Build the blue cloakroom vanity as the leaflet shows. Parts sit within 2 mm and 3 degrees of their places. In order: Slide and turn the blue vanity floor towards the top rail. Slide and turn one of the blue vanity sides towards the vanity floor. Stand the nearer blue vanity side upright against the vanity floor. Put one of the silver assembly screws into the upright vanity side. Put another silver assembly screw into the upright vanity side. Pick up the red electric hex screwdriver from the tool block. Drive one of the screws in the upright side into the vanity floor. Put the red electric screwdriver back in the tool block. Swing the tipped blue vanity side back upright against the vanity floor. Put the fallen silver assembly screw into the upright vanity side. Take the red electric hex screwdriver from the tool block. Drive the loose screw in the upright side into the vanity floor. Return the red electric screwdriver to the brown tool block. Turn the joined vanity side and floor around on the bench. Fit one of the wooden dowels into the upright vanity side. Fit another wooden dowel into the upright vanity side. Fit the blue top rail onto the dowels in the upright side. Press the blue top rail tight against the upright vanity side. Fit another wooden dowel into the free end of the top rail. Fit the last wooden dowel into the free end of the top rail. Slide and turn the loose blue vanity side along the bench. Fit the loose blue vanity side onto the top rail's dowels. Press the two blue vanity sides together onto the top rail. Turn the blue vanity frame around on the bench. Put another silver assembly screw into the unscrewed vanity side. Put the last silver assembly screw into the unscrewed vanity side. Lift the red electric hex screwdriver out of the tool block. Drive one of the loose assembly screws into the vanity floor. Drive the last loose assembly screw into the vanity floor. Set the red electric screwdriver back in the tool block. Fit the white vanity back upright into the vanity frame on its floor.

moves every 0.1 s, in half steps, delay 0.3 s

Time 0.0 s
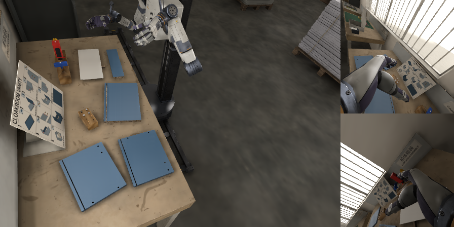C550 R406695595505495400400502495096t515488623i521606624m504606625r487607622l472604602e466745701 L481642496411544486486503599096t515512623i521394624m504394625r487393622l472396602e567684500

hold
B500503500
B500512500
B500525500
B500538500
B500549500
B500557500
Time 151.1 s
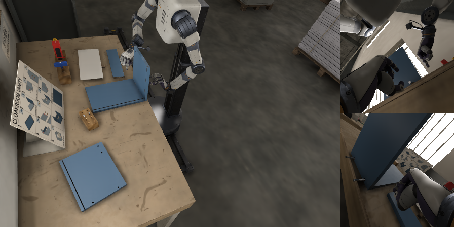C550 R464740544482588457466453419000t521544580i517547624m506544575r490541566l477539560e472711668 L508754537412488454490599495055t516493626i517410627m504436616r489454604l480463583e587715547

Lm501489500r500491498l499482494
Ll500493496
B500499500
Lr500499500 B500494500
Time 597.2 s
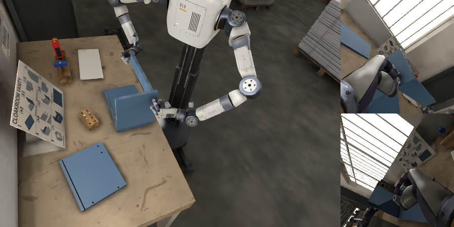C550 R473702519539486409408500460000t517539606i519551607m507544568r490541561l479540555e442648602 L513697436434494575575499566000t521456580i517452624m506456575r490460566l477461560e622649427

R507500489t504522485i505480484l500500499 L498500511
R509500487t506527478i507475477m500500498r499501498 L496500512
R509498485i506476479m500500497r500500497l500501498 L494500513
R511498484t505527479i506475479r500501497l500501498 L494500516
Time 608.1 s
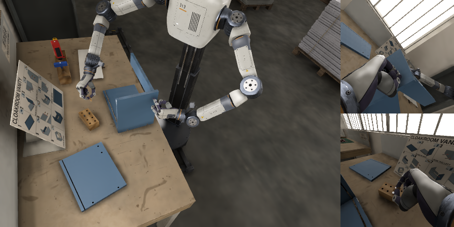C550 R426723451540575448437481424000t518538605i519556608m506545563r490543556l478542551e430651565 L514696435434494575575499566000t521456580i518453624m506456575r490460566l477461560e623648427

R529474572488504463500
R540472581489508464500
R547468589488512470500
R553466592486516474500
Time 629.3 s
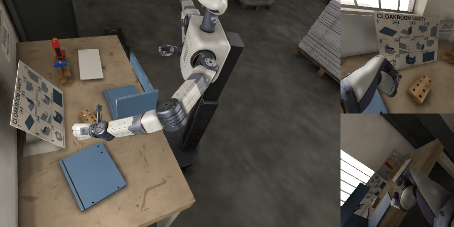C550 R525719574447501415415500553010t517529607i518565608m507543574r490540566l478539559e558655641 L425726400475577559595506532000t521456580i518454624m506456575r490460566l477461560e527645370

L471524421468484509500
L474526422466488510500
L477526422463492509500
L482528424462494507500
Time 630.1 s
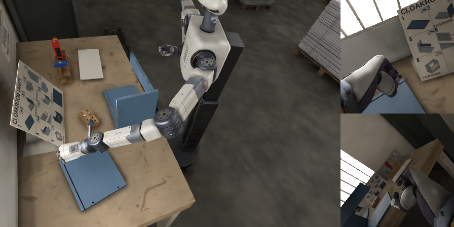C550 R525719573447501415415500553010t517529607i518565608m507543574r490540566l478539559e558655641 L414736366458590513585534540000t521456580i518454624m506456575r490460566l477461560e527663372

L503524446471506507500
L503514460479504504500
L502508480488502503500
hold
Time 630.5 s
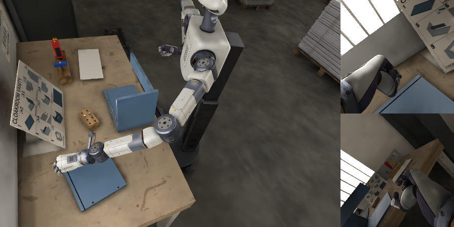C550 R525719573447501415415500553010t517529607i518565608m507543574r490540566l478539559e558655641 L413741352453588493584547526000t521456580i518454624m506456575r490460566l477461560e529677376

L498500501
hold
hold
L497520499
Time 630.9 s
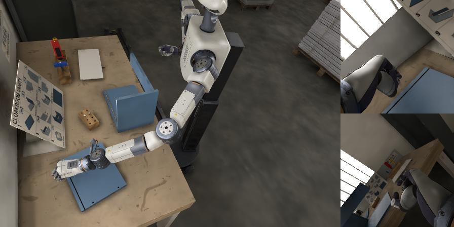C550 R525719574447501415415500553010t517529607i518565608m507543574r490540566l478539559e558655641 L413743348452587487584550521000t521456580i518454624m506456575r490460566l477461560e530681377

L497544499
L500556500
L504544502
L520524516
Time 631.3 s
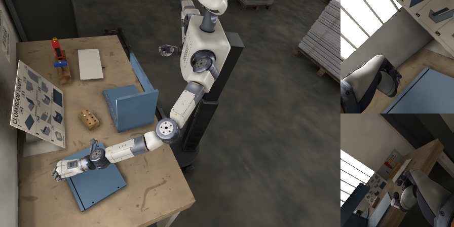C550 R525719573447501415415500553010t517529607i518565608m507543574r490540566l478539559e558655641 L413745347452587487584550521000t521456580i518454624m506456575r490460566l477461560e528686381

L538508530
L555500541
L560502550500502500500e574484456
L562500553e569480459
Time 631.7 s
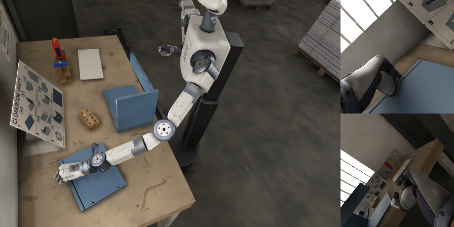C550 R525719574447501415415500553010t517529607i518565608m507543574r490540566l478539559e558655641 L415753349452587487584550522000t521456580i518453624m506456575r490460566l477461560e532691382

L559500552502504499500e562482468
L559502552e558484472
L560500550e554484477
L562500549500504500500e551484480
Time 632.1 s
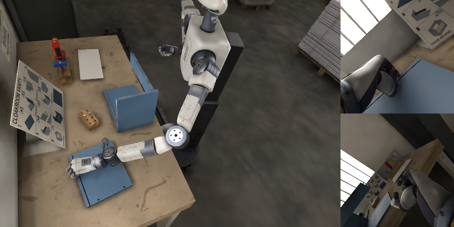C550 R525719573447501415415500553010t517529607i518565608m507543574r490540566l478539559e558655641 L427753359451586487584550521000t521456580i517451625m506456575r490460566l477461560e546688373

L562500549e549482483
L563500547i500502499e544480484
L559500545501502502500e541480486
L551502536
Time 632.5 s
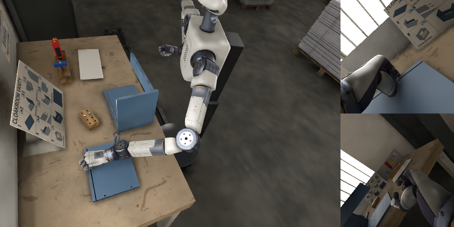C550 R525719573447501415415500553010t517529607i518565608m507543574r490540566l478539559e558655641 L439753369452587488585550519000t521456580i517451625m506456575r490460566l477461560e557684369

L538502526i499499500
L519500514i500501500
L506500506i499500500
Li499499500
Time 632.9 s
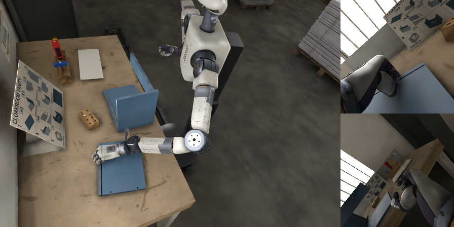C550 R525719574447501415415500553010t517529607i518565608m507543574r490540566l478539559e558655641 L450753377451586489584550519000t521456580i517454624m506456575r490460566l477461560e563681367

hold
Li500499500
L507500503
L520500513
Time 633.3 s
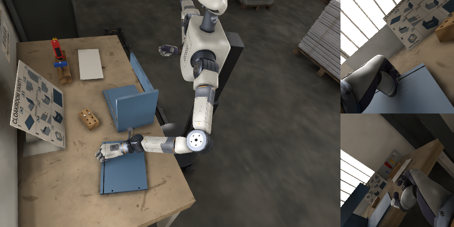C550 R525719573447501415415500553010t517529607i518565608m507543574r490540566l478539559e558655641 L452753378451586489584550519000t521456580i517453624m506456575r490460566l477461560e564681367

L537500524i499497501
L550500534500502500500i499497501
L560500538
L564500538i500502500
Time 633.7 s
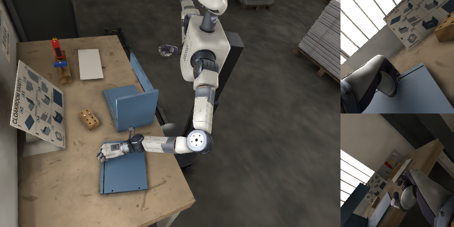C550 R525719573447501415415500553010t517529607i518565608m507543574r490540566l478539559e558655641 L454753380451586489584550519000t521456580i517450625m506456575r490460566l477461560e565679366

L564500538i501505499
L565500535
L566500534i501508498
L568500528500498500500i501508497
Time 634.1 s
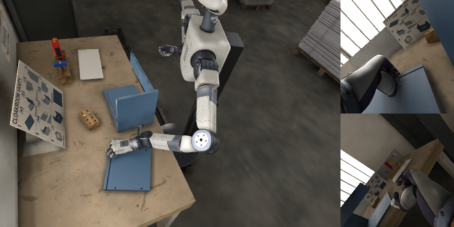C550 R525719574447501415415500553010t517529607i518565608m507543574r490540566l478539559e558655641 L466753387451586489585550518000t521456580i516444627m506456575r490460566l477461560e571675364

L569502527500496500500i501509497
L570502524500496500500i501507498e507476493
L569500523500496500500i501504499
L569500520500494500500i501506498
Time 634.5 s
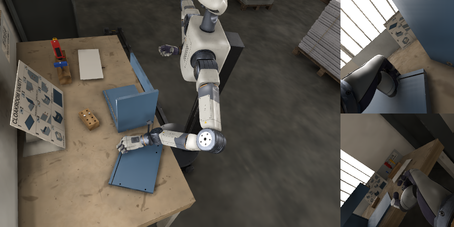C550 R525719574447501415415500553010t517529607i518565608m507543574r490540566l478539559e558655641 L479753393451586489584551519000t521456580i517451625m506456575r490460566l477461560e574670363

L565502516501492497500i501505498
L552502512
L535500506500496500500i500503499
L517500504i500502499
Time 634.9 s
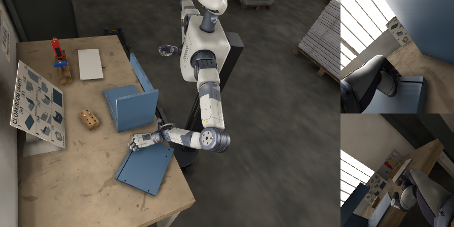C550 R525719574447501415415500553010t517529607i518565608m507543574r490540566l478539559e558655641 L493753397451586487584550522000t521456580i518454624m506456575r490460566l477461560e576667362

Li500502499
Li500501500
Li500501500
L503500501i500499500
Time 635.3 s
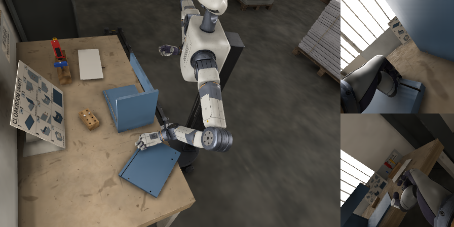C550 R525719574447501415415500553010t517529607i518565608m507543574r490540566l478539559e558655641 L499753398452586486583550524000t521456580i518456623m506456575r490460566l477461560e576666362

L525500506500496500500i500498501
L551500510500492500500
L567500512500490500500
L570500510500488500500i500501500
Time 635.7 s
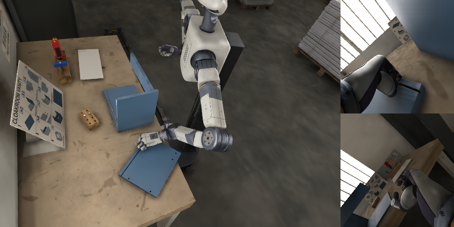C550 R525719573447501415415500553010t517529607i518565608m507543574r490540566l478539559e558655641 L500753399452586486583550524000t521456580i518455623m506456575r490460566l477461560e577666362

L568500507500484500500
L569502504500482500500i500502499
L568502499500480500500
L564500497500480500500i499501500
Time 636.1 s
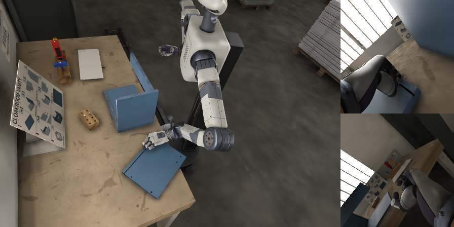C550 R525719574447501415415500553010t517529607i518565608m507543574r490540566l478539559e558655641 L513753400453586482581550530000t521456580i517451625m506456575r490460566l477461560e579666362

L541500498500486500500
L516500499
hold
L500500500
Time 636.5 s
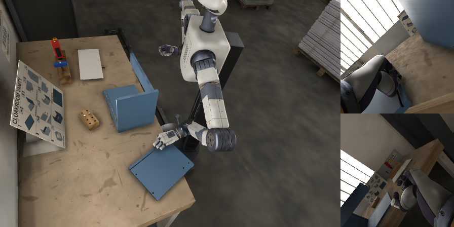C550 R525719574447501415415500553010t517529607i518565608m507543574r490540566l478539559e558655641 L526753400456587476576550541000t521456580i517453624m506456575r490460566l477461560e582668363

L500500500i500501500
L498490504
L491472508i500499500
L489446509i500499500
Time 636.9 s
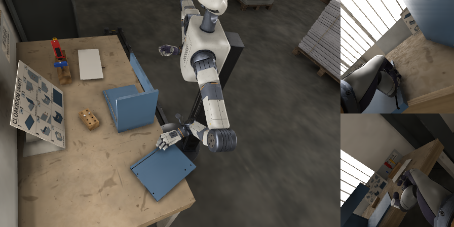C550 R525719573447501415415500553010t517529607i518565608m507543574r490540566l478539559e558655641 L527753400456586476576550542000t521456580i517453624m506456575r490460566l477461560e583668363

L492420505
L497426502
L500460500i500498501
hold
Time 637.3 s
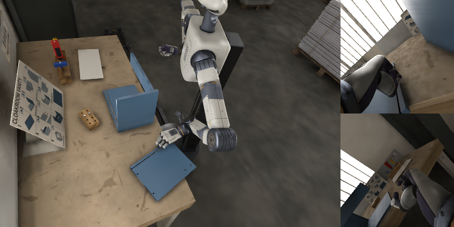C550 R525719573447501415415500553010t517529607i518565608m507543574r490540566l478539559e558655641 L525745401456586476576550542000t521456580i518454624m506456575r490460566l477461560e579662361

hold
hold
B500500501
B500498507
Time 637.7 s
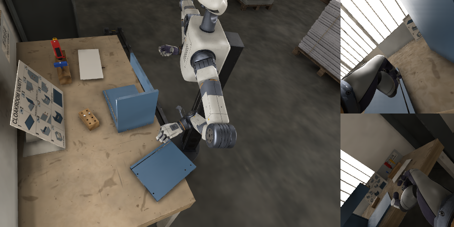C550 R525719574447501415415500553010t517529607i518565608m507543574r490540566l478539559e558655641 L525738401456586476576550542000t521456580i518453624m506456575r490460566l477461560e577657360

B501496517
B503494530
B503491543
L498500501 B503489554
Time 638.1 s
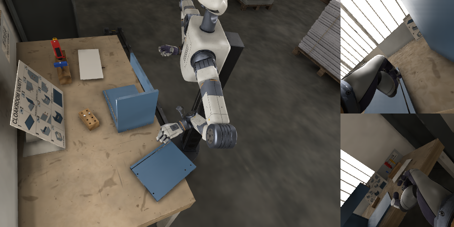C550 R524719573449501414414500551010t517529607i518565608m507543574r490540566l478539559e555655641 L526738401456586475575550543000t521456580i518453624m506456575r490460566l477461560e580657361

B504487563
B504485570
B503483575
B502482579
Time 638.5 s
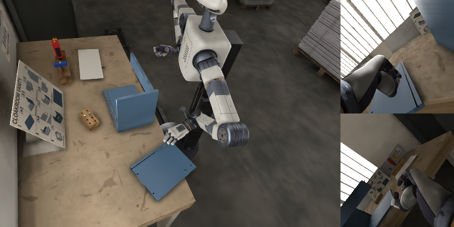C550 R513719568460501408408500540010t517529607i518565608m507543574r490540566l478539559e532655640 L538738398460586470569550552000t521456580i518453624m506456575r490460566l477461560e599657366

B501482580
B500482578
B499483573
B498485568
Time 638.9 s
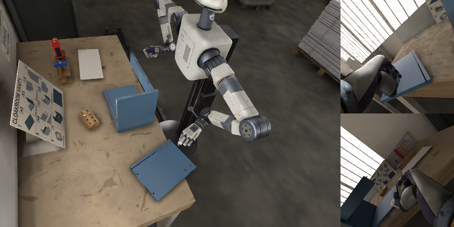C550 R498719559482501402402500518010t517529607i518565608m507543574r490540566l478539559e500655632 L560738398467586462555550566000t521456580i518453624m506456575r490460566l477461560e627657381

B498487560
B498490551
B498492540
B498495527
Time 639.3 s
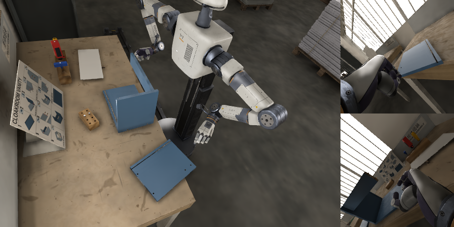C550 R488719547503500400400500497010t517529607i518565608m507543574r490540566l478539559e476655620 L582738403476586456540550576000t521456580i518453624m506456575r490460566l477461560e650657399

B499497514
hold
hold
hold
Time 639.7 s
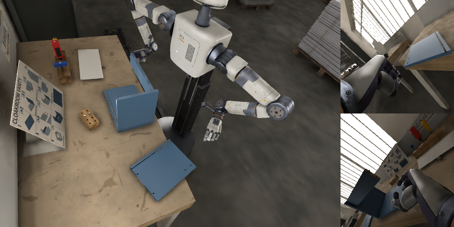C550 R484719541513501401401500487010t517529607i518565608m507543574r490540566l478539559e466655614 L593738408481586453532550580000t521456580i518453624m506456575r490460566l477461560e660657409

hold
hold
Lt500500503i499496501
Lt499502520i499480504m500499513
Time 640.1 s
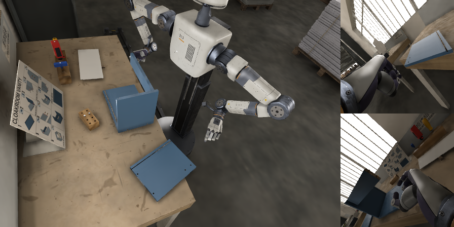C550 R484719540513501401401500487010t517529607i518565608m507543574r490540566l478539559e466655614 L593738407481586453532550580000t521456580i518453624m506456575r490460566l477461560e659657409

Lt496521539i501464504m499485535
Lt495544539i503452500m500454547l501500500
Lt496549522i505459497m501449535
Lt498536504i506473495m502458513
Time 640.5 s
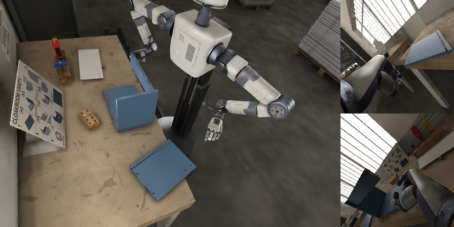C550 R484719541513501401401500487010t517529607i518565608m507543574r490540566l478539559e466655614 L593738408481586453532550580000t520456593i517443627m506456583r490460566l477461560e659657409

Lt499517498m501476501
hold
Lt500503499
Li500496499
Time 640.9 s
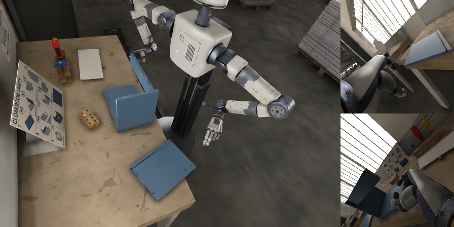C550 R484719541513501401401500487010t517529607i518565608m507543574r490540566l478539559e466655614 L593738408481586453532550580093t516508624i523399626m506402626r490460566l478462560e659657409

L499502498498500501500t500488502i500505500m500507500
L493504497493504504500t500483501i500511500m500512499
L486510497486506509500t500485501i500512500m500511500
L479516497478510514500t500490500i500511500m500512500
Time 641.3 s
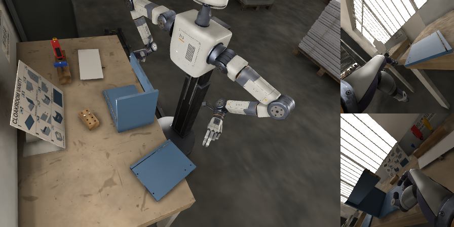C550 R484719541513501401401500487010t517529607i518565608m507543574r490540566l478539559e466655614 L593738408481586453532550580096t515512623i524396625m506394626r490460566l478462560e660657409

L474520493472512520500t500487500i500512500m500512500
L471524492471514521500t500487500i500512500m500512500
L470524490469514522500i500510500m500512500
L470524490468514520500t500498500i500505500m500505500
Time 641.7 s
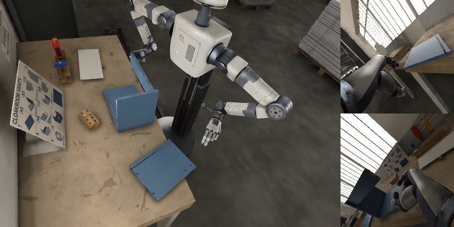C550 R484719541513501401401500487010t517529607i518565608m507543574r490540566l478539559e466655614 L590740406473579445532561572067t515493625i524412626m506410625r490460566l478462560e662666413

L470524490468516520500t500499500i500503500m500505500
L470524490471516521500t500497499i500503499
L469524489471514521500t501485497i499508498m500508498r500500497l501499498
L467524490469514522500t500494499i500503499m500503499r500500499l501499499
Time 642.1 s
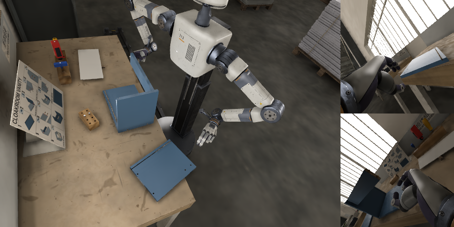C550 R484719541513501401401500487010t517529607i518565608m507543574r490540566l478539559e466655614 L583744404456560433527580554045t515483625i524424626m506422625r490460566l478462560e662679420

L467526490468514520500t499504501i500497501m500499501r500500501l500500501
L469526489468514520500m500497501l500500501
L468526487471514521500
L468526487471516521500t500502500
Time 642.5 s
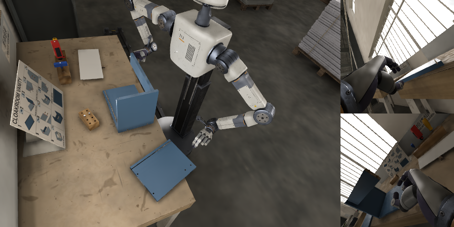C550 R484719541513501401401500487010t517529607i518565608m507543574r490540566l478539559e466655614 L576748402441537428519593533031t516474623i523429624m506427624r490460565l479461558e657693426

L470524486470514519500
L476520489475510516500
L481514493483508511500
L491508496492504505500
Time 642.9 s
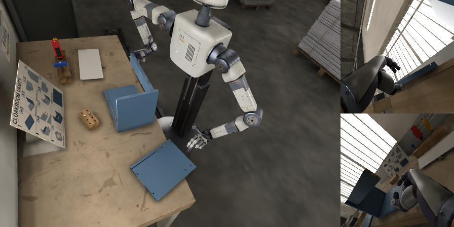C550 R484719541513501401401500487010t517529607i518565608m507543574r490540566l478539559e466655614 L569752400430512430507599511042t515481624i523425625m506425625r490460566l479461559e648705430

hold
hold
L499500498
L488500489
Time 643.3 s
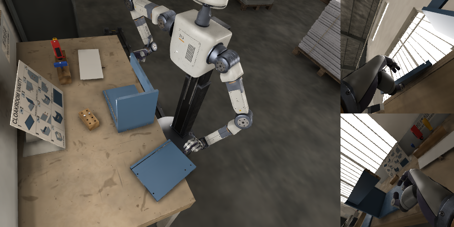C550 R484719540513501401401500487010t517529607i518565608m507543574r490540566l478539559e466655614 L566754398427500432500600500042t515482624i523425625m506425625r490460566l479461559e642710431

L478498476
L472498471
L471500469502502499500
L472500471
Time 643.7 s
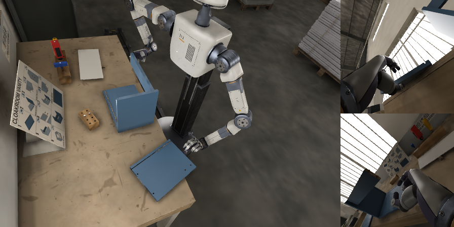C550 R484719541513501401401500487010t517529607i518565608m507543574r490540566l478539559e466655614 L564754397427500432500600500042t515482624i523425625m506425625r490460566l479461559e641710430

L473500472
L482500483
hold
hold
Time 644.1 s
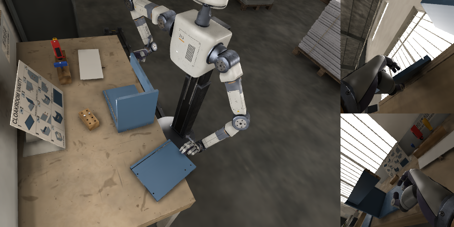C550 R484719540513501401401500487010t517529607i518565608m507543574r490540566l478539559e466655614 L559754391426501433500600500042t515482624i523425625m506425625r490460566l479461559e637711428

hold
Lt500495500i500505500m500505500
hold
Lt500495500i500505500m500505500
Lt500496500i500505500m500505500
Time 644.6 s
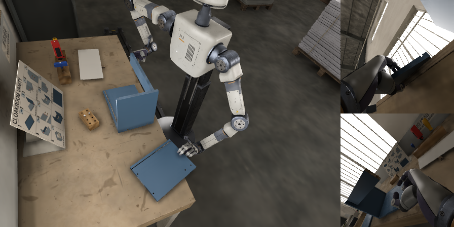C550 R484719541513501401401500487010t517529607i518565608m507543574r490540566l478539559e466655614 L557754390426501433500600500040t515481624i523426626m506426625r490460566l479461559e637712428

Lt500496500i500505500m500505500
Lt500496500i500505500m500505500
Lt500496500i500505500m500505500
Lt500496500i500505500m500505500
